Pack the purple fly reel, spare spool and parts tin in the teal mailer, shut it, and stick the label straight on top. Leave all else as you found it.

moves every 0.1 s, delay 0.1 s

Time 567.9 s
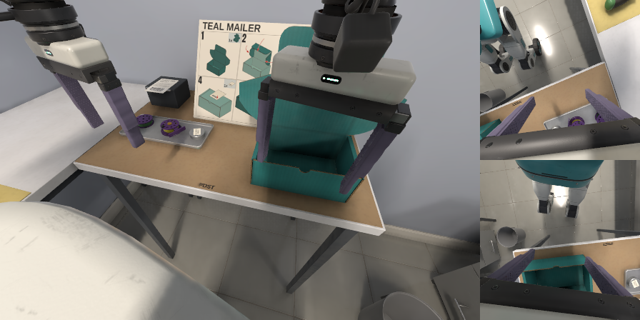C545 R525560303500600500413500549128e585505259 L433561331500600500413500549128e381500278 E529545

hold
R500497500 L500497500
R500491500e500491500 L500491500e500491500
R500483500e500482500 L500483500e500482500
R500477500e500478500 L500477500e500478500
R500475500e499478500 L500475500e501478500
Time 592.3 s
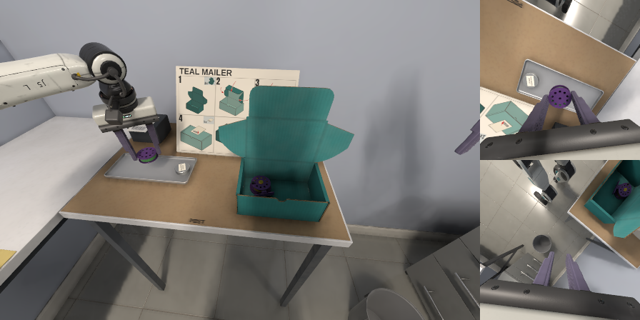C542 R605554314500600500459500591030e625513246 L431590359492598516410500457056e386528291 E510541

L547489482499508500500
L547490482499508499500e517491512
L548491483500508499500e521488513
L548491484500508500500
L548491484499508500500
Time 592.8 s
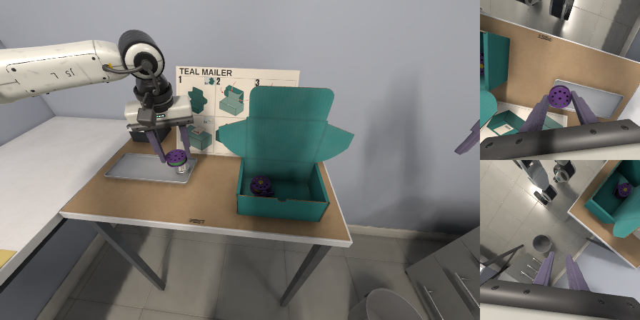C542 R605554314500600500459500591030e625513246 L454585350494598517405500470056e395523298 E510541

L549492486500508499500
L550493487500508499500
L550494488500508499500
L550494489500508499500
L550495491500508500500e539491509
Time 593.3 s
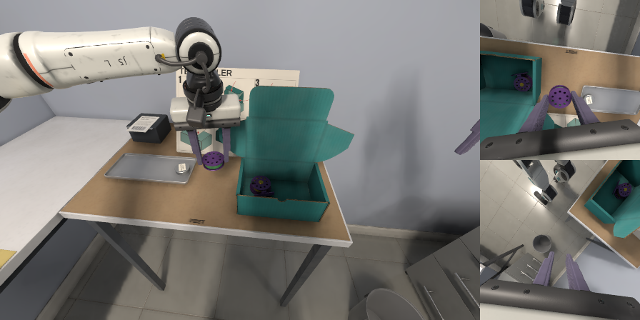C542 R604554314500600500459500591030e625513246 L485581342497598517401500486056e413519306 E510541

L550495492500508500500
L551496493500508499500
L551498494500507499500
L551498496500507499500
L551499497501507499500
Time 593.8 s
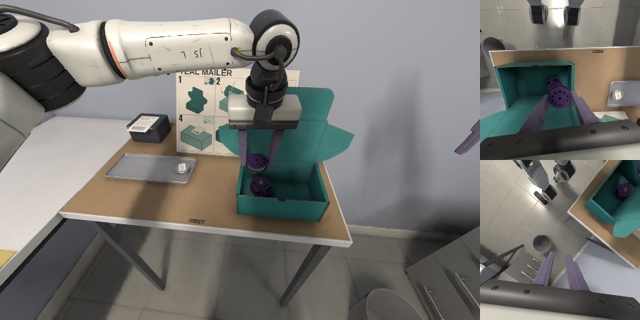C542 R605554314500600500459500591030e625513246 L513579337499599516400499501056e437516310 E510541

L550501497501506499500
L543504498501505499500
L533506500501504499500
L519506502
L508505502500501500500
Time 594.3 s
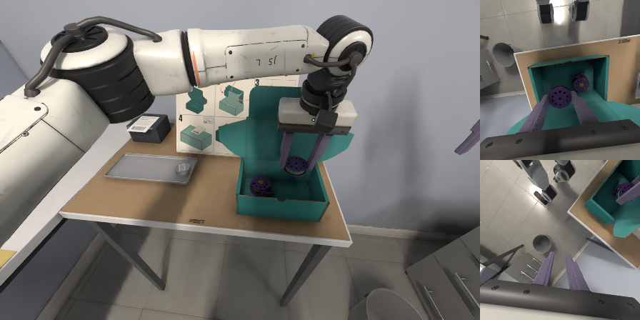C542 R604554314500600500459500591030e625513246 L536580336502599517401500510056e461518308 E510541

L502503501500501500500
hold
hold
hold
L500508502
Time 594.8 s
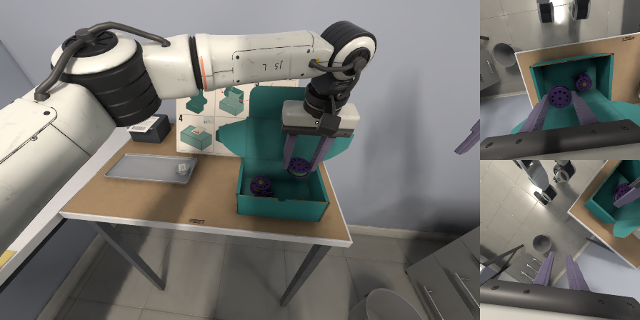C542 R604554314500600500459500591030e625513246 L537581337502599517401500511056e463519307 E510541

L500518504
L501528506
L501535507
L501537506
L501534505
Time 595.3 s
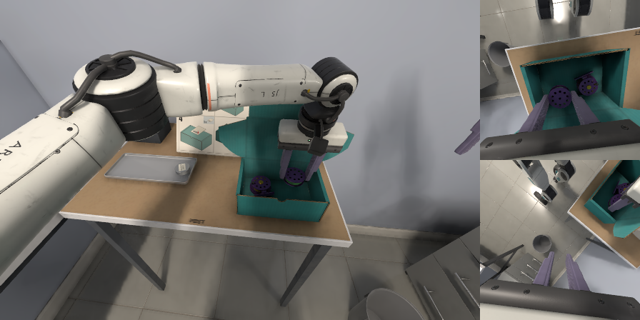C542 R604554314500600500459500591030e625513246 L537593339502599517401500511056e464525309 E510541

L501526505
L500518503
L500511502
L500506501
hold
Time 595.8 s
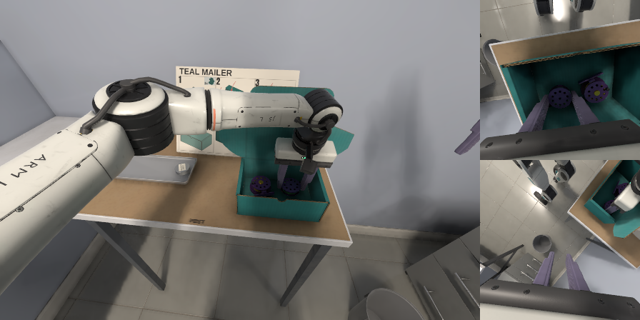C542 R605554314500600500459500591030e625513246 L538606341502599517401500511056e464532309 E510541

hold
hold
L500500500500500500511
hold
hold
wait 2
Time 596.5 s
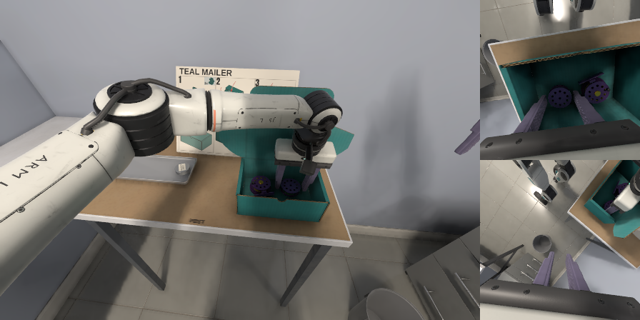C542 R605554314500600500459500591030e625513246 L538607341502599517401500511067e464533309 E510541

hold
L500496499
L500489498
L499477497
L499464494
L494458492500497500500
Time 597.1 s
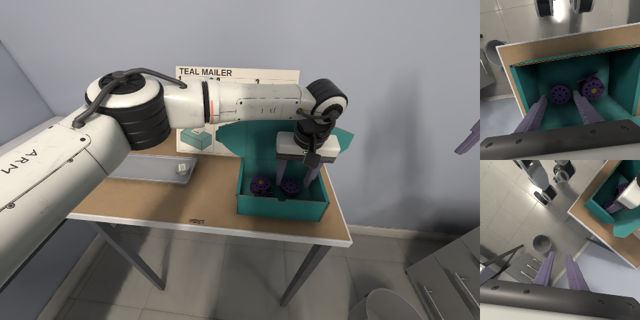C542 R604554313500600500459500591030e625513246 L537599340502599517401500511067e464530309 E510541

L484459491499494499500
L470468492499490499500
L456482493498486499500
L449493494497483499500e453490504
L448497495497481499500
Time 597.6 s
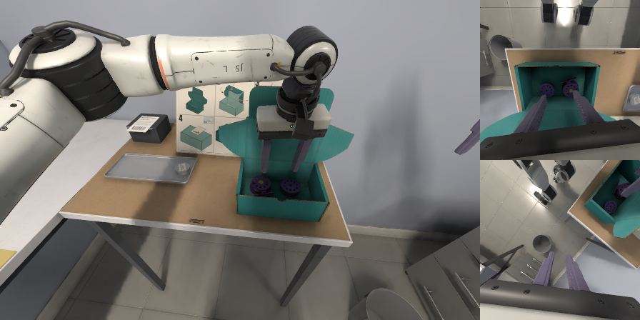C542 R605554314500600500459500591030e625513246 L522583336501599516400502493067e450519310 E510541

L449499496497481499500
L451501498496481499500
L452502501496481499500
L453503503497481500500
L454505505497482500500
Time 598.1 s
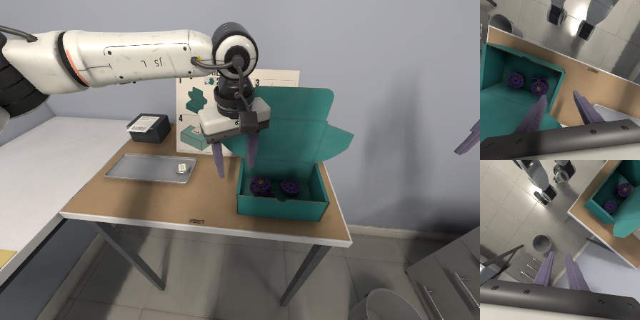C542 R605554314500600500459500591030e625513246 L494582335499599511410504458067e424518309 E510541

L456507508497482499500
L457509512497481499500e469505489
L459510517498481499500
L461511522498482499500
L463514526497482499500
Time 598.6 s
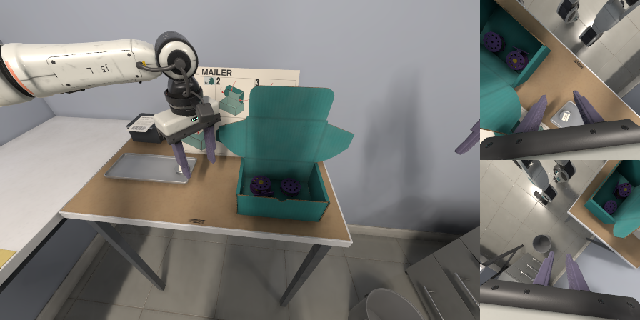C542 R604554314500600500459500591030e625513246 L471587342499600506430503428067e406521304 E510541

L465517530497482499500
L468520533498482500500
L473523531499484500500
L481524525499487499500
L489520517500491499500
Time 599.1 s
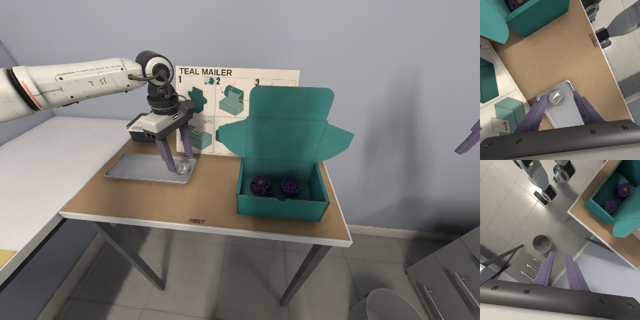C542 R604554314500600500459500591030e625513246 L453598358500600500458500409067e401528303 E510541

L495513508500495500500
L499506502
hold
hold
hold
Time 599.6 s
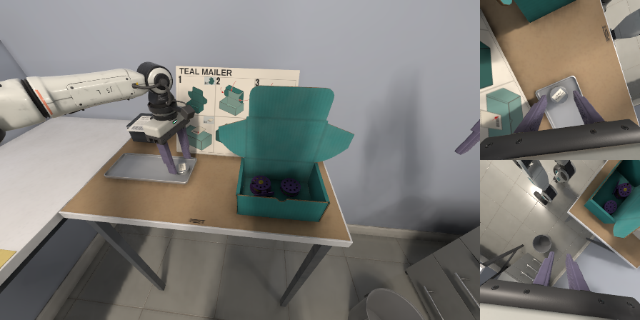C542 R605554314500600500459500591030e625513246 L451603361500600500464500407067e402531304 E510541

L500503501501500500505
L500507502
L500512502
L500515501
L500512500
L500506500
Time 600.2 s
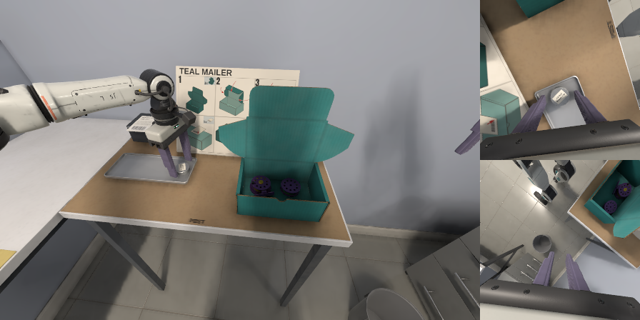C542 R604554314500600500459500591030e625513246 L451607362500600500464500407072e402533304 E510541

hold
hold
hold
L500500500500500500471
hold
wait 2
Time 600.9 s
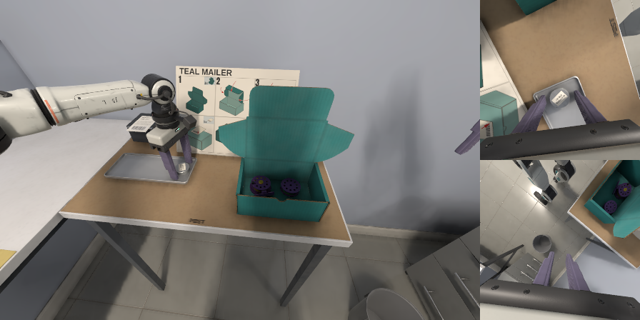C542 R604554314500600500459500591030e625513246 L451609362500600500464501407071e403534304 E510541

hold
hold
L500495500
L500486500500500500494
L504476496500503500500e501485499
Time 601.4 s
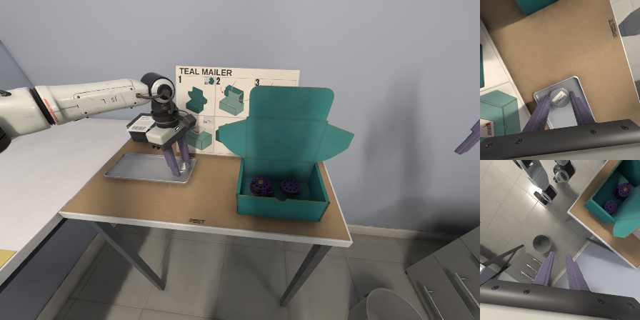C542 R605554313500600500459500591030e625513246 L451607362500600500464501407048e403534304 E510541

L511467488500509501500e501481498
L520467480500513501500
L526474474499516500500
L530480472499518500500
L531484473499518500500
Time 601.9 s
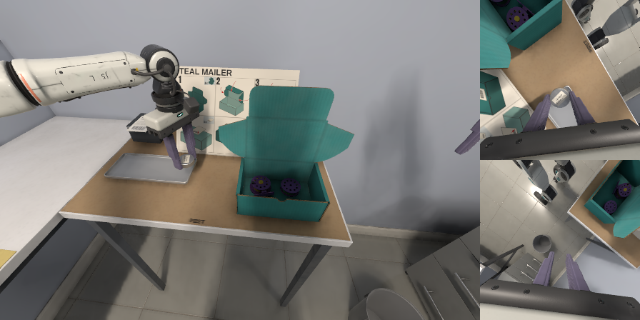C542 R604554314500600500459500591030e625513246 L461592352500600501444501417048e403526303 E510541

L532486475499517500500
L533489477499517500500
L533490480500518500500
L534490482500518500500
L536491484500517499500
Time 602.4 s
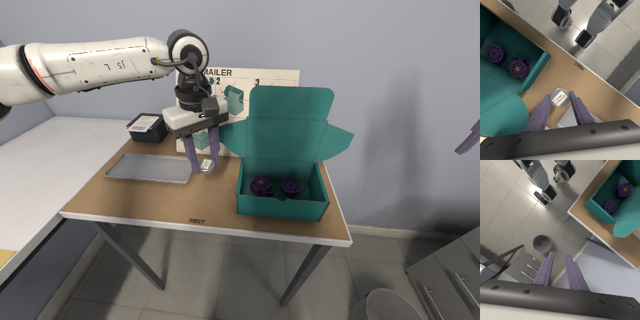C542 R605554314500600500459500591030e625513246 L479585339499600501419500441048e410522306 E510541

L537493487499517499500e527493507
L538494489499517500500
L539494490500518500500
L540496491500518499500
L541497493500517499500
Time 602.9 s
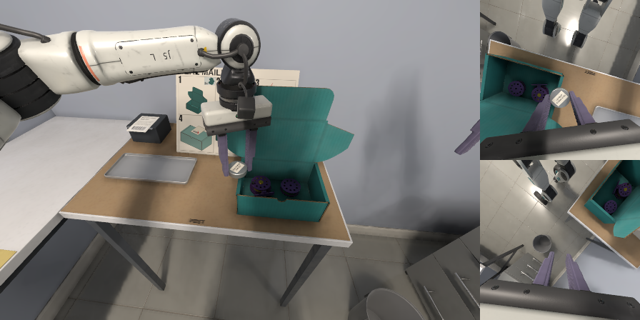C542 R604554314500600500459500591030e625513246 L500581333500600500404499472048e427519310 E510541

L543499494501517500500
L545500495501517500500
L543502495500516499500
L537505497500513499500
L526507499501509499500
